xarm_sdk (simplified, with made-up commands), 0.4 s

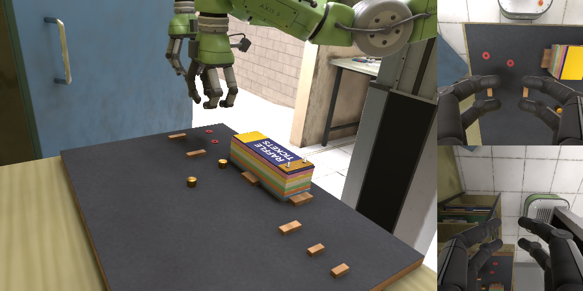R 422 -380 1016, 0 14 -99, -100 -5 0, 23, tips 18 -20 147, 18 20 147, -18 20 147, -18 -20 147. L 502 -113 1007, 0 0 -100, 0 100 0, 26, tips 18 22 131, 18 -20 130, -18 -20 130, -18 20 130. Base. Camera 838 465 1235, -48 -76 -43, -86 51 6
right.set_servo_cartesian([421.5, -380.3, 1015.8, -179.8, 7.9, -86.9])
right.set_gripper_position(156)
right.move_thumb(18.4, -19.6, 146.7)
right.move_index(18.4, 19.5, 146.5)
right.move_middle(-18.4, 19.5, 146.5)
right.move_ring(-18.4, -19.6, 146.5)
left.set_servo_cartesian([501.8, -112.7, 1006.6, -180.0, -0.2, -180.0])
left.set_gripper_position(176)
left.move_thumb(18.4, 22.3, 130.9)
left.move_index(18.4, -19.8, 130.4)
left.move_middle(-18.4, -19.6, 130.3)
left.move_ring(-18.4, 19.5, 130.5)
base.move(0.0, 0.0, 0.0)

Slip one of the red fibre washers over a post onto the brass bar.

right.set_servo_cartesian([421.7, -380.2, 1015.7, -179.9, 7.9, -86.9])
right.set_gripper_position(155)
right.move_thumb(18.4, -19.8, 146.8)
right.move_index(18.4, 19.8, 147.0)
right.move_middle(-18.4, 19.8, 147.0)
right.move_ring(-18.4, -19.8, 147.0)
left.set_servo_cartesian([502.0, -112.7, 986.3, -180.0, -0.2, -180.0])
left.set_gripper_position(152)
left.move_thumb(18.4, 19.5, 130.7)
left.move_index(18.4, -20.1, 131.0)
left.move_middle(-18.4, -20.3, 131.0)
left.move_ring(-18.4, 20.2, 131.1)
base.move(0.1, 0.0, 0.0)
